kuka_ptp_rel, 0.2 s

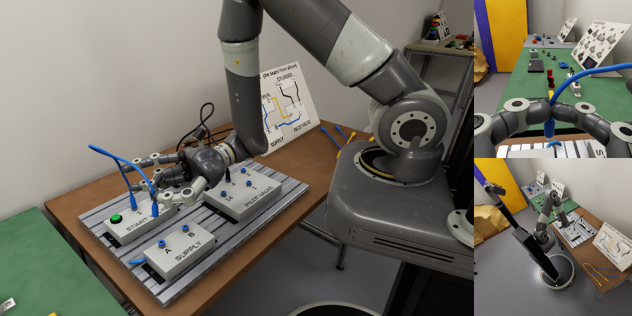R joints -8 44 -16 137 75 114 -123, 509 196 193, 44 89 -13, 90 -45 -1, 0, tips 0 -14 159, 30 95 176, 0 8 161, -30 103 174. Torso joints 780. Base. Camera 137 617 590, 34 -80 -50, -92 -39 -1

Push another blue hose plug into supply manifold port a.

PTP_REL {A1 0.96, A2 3.97, A3 3.41, A4 -1.11, A5 1.34, A6 2.44, A7 -5.15}
